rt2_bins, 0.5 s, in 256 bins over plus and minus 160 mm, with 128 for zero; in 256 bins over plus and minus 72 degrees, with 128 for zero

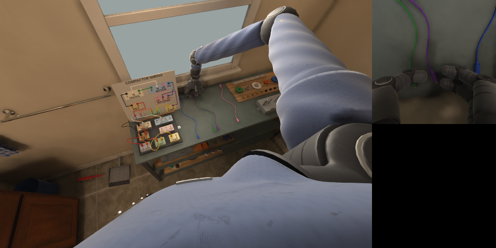R 861 -351 885, 8 -2 -100, 26 97 0, 27, tips 0 -26 159, 15 25 160, -15 24 160. Base. Head -19 58. Camera 123 -30 1735, 49 -17 -85, -33 -94 0

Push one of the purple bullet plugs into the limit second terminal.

0 131 126 112 127 128 129 208 128 128 128 128 128 128 128 128 128 128 128 128 128 128
